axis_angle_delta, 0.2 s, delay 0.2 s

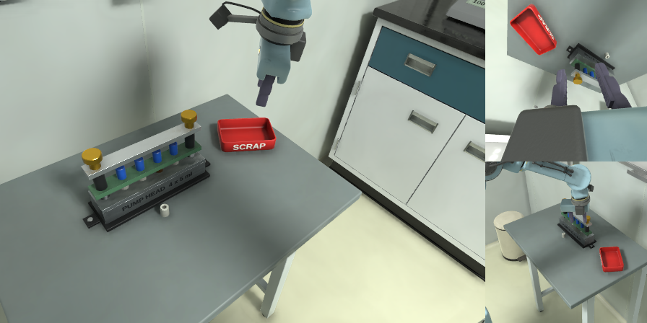R 638 -42 230, 14 3 -99, -70 71 -8, 40. Camera 297 335 527, 50 -52 -69, -65 -75 8

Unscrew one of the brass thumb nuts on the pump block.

position: 6.9 5.6 -2.2; rotation: 0.16 -0.04 -0.99 30.3
